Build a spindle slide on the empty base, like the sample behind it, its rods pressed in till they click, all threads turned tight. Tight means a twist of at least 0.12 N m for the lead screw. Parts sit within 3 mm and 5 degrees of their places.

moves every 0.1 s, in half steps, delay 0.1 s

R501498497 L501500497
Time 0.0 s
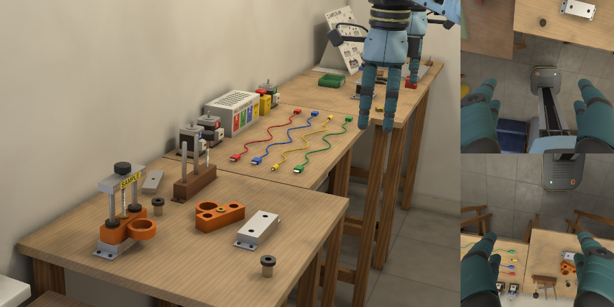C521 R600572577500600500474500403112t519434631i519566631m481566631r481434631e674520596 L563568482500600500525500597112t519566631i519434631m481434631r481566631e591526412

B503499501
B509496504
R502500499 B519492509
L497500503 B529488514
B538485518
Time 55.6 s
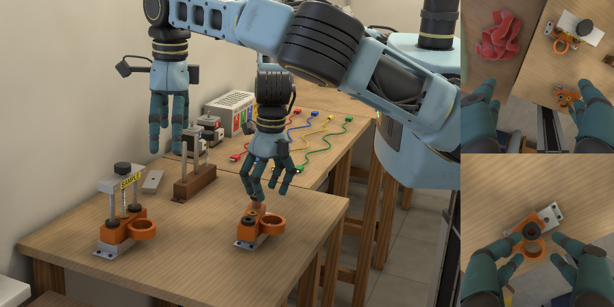C521 R525630540500600500582500558040t519472632i519528631m481528631r481471631e533551612 L478587498500600500502500600112t519566631i519434631m481434631r481566631e533535445

Rt500513499i500488500m500487499r500513499
Rt500505500i500490500m500495500r500511500
Rt500504500i500495500m500496500r500504500
Rt500504500i500495500m500496500r500504500
Rt500504499i500495498m500494498r500505498
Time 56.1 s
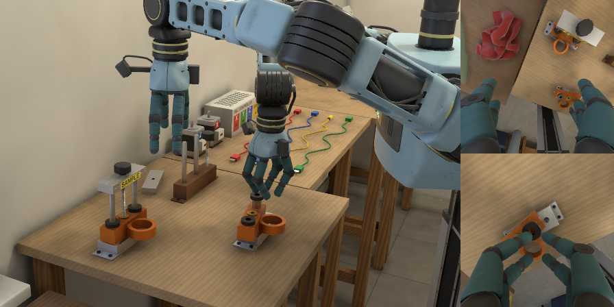C521 R525630540500600500582499558011t519486631i519513631m481514631r481487631e533551612 L478587498500600500502500600112t519566631i519434631m481434631r481566631e533535445

Rt500512495i500482492m500482492r500518492
Rt500503499i500495498m500495498r500505498
Rt500508497i500487495m500488495r500512495
R502502500t500496502i500506503m500505503r500495503
R502508500
R502514500
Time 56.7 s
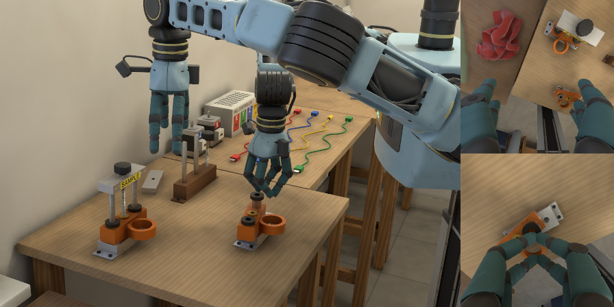C521 R525630540500600500582499558000t519491630i519507629m481508629r481492630e533551612 L478587498500600500502500600112t519566631i519434631m481434631r481566631e533535445

R502518500i500503501
R502518500e495504490
R502522500
R502526502
R500528504t500497502
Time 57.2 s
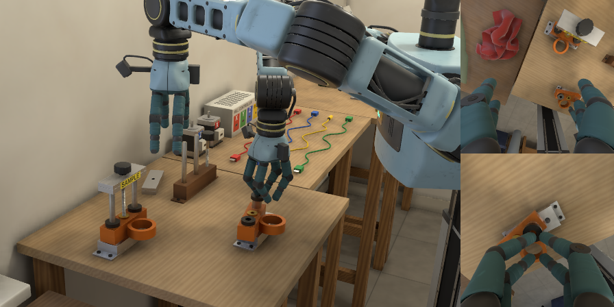C521 R525633540500600500582500558003t518492629i519511631m481511631r481489631e532551611 L478587498500600500502500600112t519566631i519434631m481434631r481566631e533535445

R500528504t500495503
Rt500494504
Rt500498501i500497499m500496498r500504498
Rt500501500i500491497m500491497r500509497
hold
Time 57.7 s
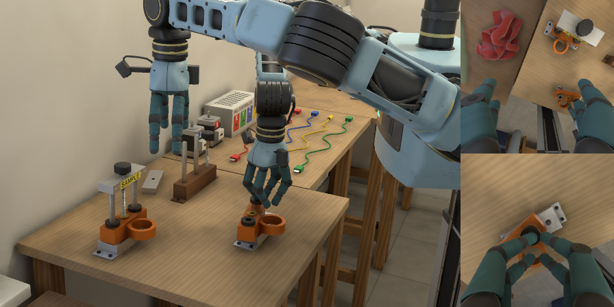C521 R525635540500600501582500558003t518492629i519512631m481509630r481491630e532552610 L478587499500600500502500600112t519566631i519434631m481434631r481566631e533535445

Rr500506498
Rt500499501i500494498m500498499r500503499
R502508502t500498501i500496499m500499500r500501500
R500508504i500497499m500500499r500500499
R500512504t500497501m500501500r500499500
R500516504i500498499
R500520504t500499501i500495498m500498499r500502499
R500524504t500501501i500492497m500494498r500506498
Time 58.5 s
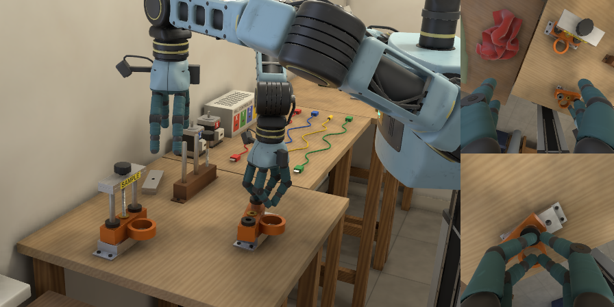C521 R525636540499600501582500558003t518492628i519512631m481508630r481492630e532552611 L478587498500600500502500600112t519566631i519434631m481434631r481566631e533535445

R500528504i500491497
R502532504t500501501i500490496m500493497r500507497
R502536504i500488495m500493497r500507497
R502538504t500501501i500486494m500491496r500509496
Ri500484493m500490495r500510495
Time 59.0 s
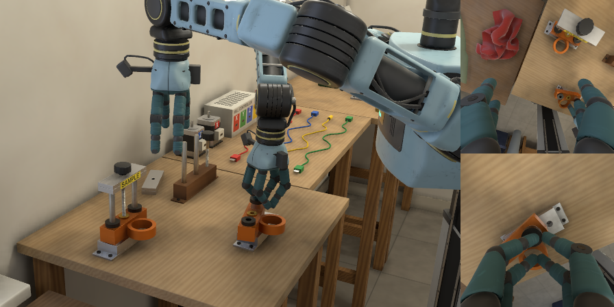C521 R524637540498600501582501558002t519496626i519513631m481506630r481494630e531553610 L478587498500600500502500600112t519566631i519434631m481434631r481566631e533535445

hold
Rt500501501i500481492m500488494r500512494
Rt500502501i500480491m500487493r500513493
Rt500503501i500479491m500486493r500514493
Rt500503501i500478490m500485492r500515492
Rt500504500i500476489m500484491r500516491
R504524500t500505500i500475488m500483491r500517491
R502524500i500476488
hold
R500524498
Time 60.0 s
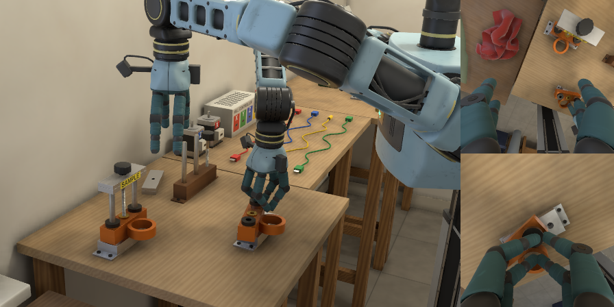C521 R524638540498600501582501558001t519497625i519514631m481505629r481495629e531554610 L478587498500600500502500600112t519566631i519434631m481434631r481566631e533535445

hold
R502526500t500503501i500476489m500485492r500515492
R502528500t500502501i500477489
Ri500477490m500486493r500514493
R502528500t500501502
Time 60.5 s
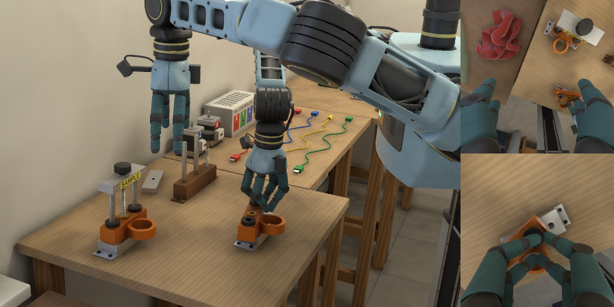C521 R524639540499600501582500558001t519498625i519515632m481505629r481495629e531554609 L478587498500600500502500600112t519566631i519434631m481434631r481566631e533536445

Ri500478490
hold
Rm500487493r500513493
hold
R502524500i500479491
R504520502i500478491
R504514502
R504508502
R506502502
R506496502t500501501i500480491m500488494r500512494
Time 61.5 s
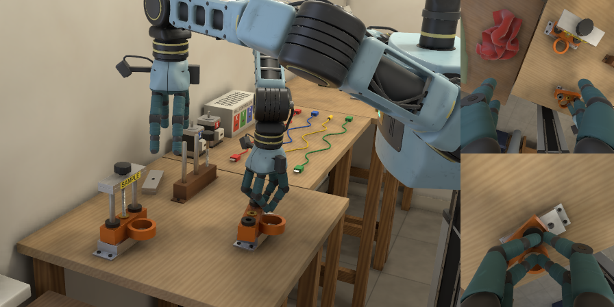C521 R524638540499600501582500558001t519497626i519514632m481506629r481495629e531554610 L478587498500600500502500600112t519566631i519434631m481434631r481566631e533536445

R506494502t500500501i500482492m500490495r500510495
R504494502t500500501i500486494m500492496r500508496
Rt500499501i500490496m500495498r500505498
Rt500499501i500493498m500497499r500503499
Rt500499501i500496499m500499500r500501500
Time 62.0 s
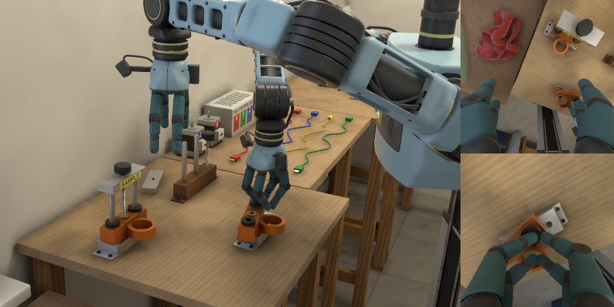C521 R524637541500600500582500558003t519493629i519511631m481506630r481494630e532554611 L478586498500600500502500600112t519566631i519434631m481434631r481566631e533535445

Rt500498501i500497499m500499500r500501500
Ri500498499m500501500r500500499
Ri500499500m500500499r500500499
R502500500t500501500i500499500m500499500r500501500
R502498500t500498500i500502500m500501500r500498500
R504492502t500497500i500503500m500502500r500497500
R504488500
R500482498i500501500m500502500
R494482494m500503501r500497501
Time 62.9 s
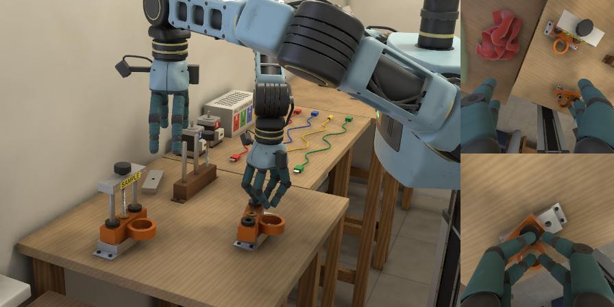C521 R525636541501600500582499558009t519490629i519515632m481509630r481490630e532553611 L478587498500600500502500600112t519566631i519434631m481434631r481566631e533535445

R487484491t500498501m500504501r500497501
R487490491t500497502r500497501
R493494492
Rm500502500r500498500
hold
